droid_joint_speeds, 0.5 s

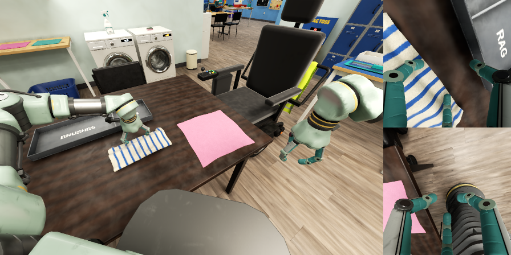R joints 88 53 -78 113 -130 124 17, 449 -271 131, 0 0 -100, -100 1 0, 46, tips 0 -31 146, 27 15 147, -27 15 147. L joints 96 58 -113 105 -139 88 73, 525 399 26, 26 26 -93, 66 66 36, 100, tips 0 58 147, 51 -29 147, -51 -29 147. Torso joints 243. Base. Camera 105 16 537, 70 14 -70, 20 -98 0

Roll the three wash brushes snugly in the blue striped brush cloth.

[0.00, 0.00, 0.00, 0.00, 0.00, 0.00, 0.00, 0.68, 0.000, 0.000, 0.000, 0.000, 0.000, 0.000, 0.000, 0.000, 0.000, 0.01, -0.01, -0.03, 0.02, -0.15, 0.03, 0.06, 0.30, 0.000, 0.000, 0.000, 0.000, 0.000, 0.000, 0.000, 0.000, 0.000, 0.000, 0.000, 0.000, 0.000]
